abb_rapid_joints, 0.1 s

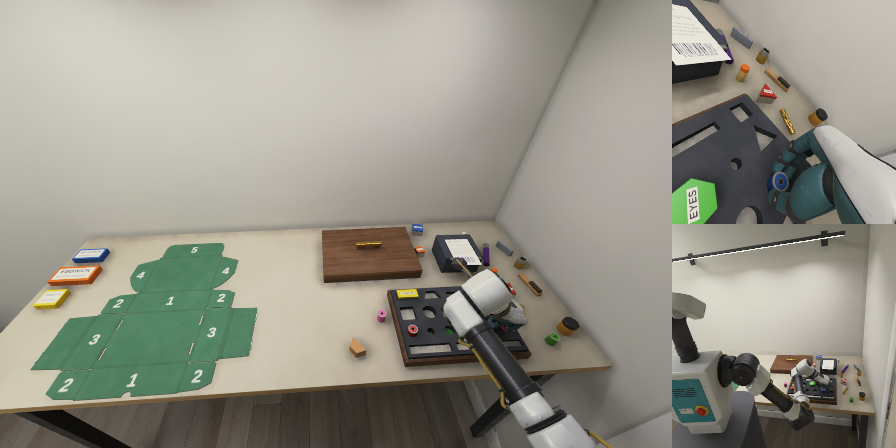R joints -3 34 100 -3 -95 88, 353 -508 53, 0 0 -100, 7 -100 0, 18, tips 15 28 125, 24 60 126, 6 61 125, -10 43 56, -22 42 51. Torso joints 442. Base. Camera 74 -26 706, 75 -19 -63, -25 -97 0
MoveAbsJ [-3.1,34.1,100.4,-2.9,-95.3,87.9], vmax, fine, tool0;
g_MoveTo 18.0;
Set_thumb [14.7,27.8,125.0];
Set_index [23.6,60.4,126.1];
Set_middle [6.4,61.2,125.4];
Set_ring [-10.1,42.6,55.9];
Set_little [-21.9,42.0,50.9];
Set_torso [441.9];
Set_base [0.0,0.0,0.0];

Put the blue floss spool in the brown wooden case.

MoveAbsJ [-3.2,34.1,100.4,-2.9,-95.2,88.0], vmax, fine, tool0;
g_MoveTo 24.6;
Set_thumb [14.8,23.8,125.0];
Set_index [23.6,64.5,126.1];
Set_middle [6.4,66.2,125.4];
Set_ring [-10.2,42.8,55.6];
Set_little [-21.3,41.3,51.2];
Set_base [0.0,-0.1,0.0];
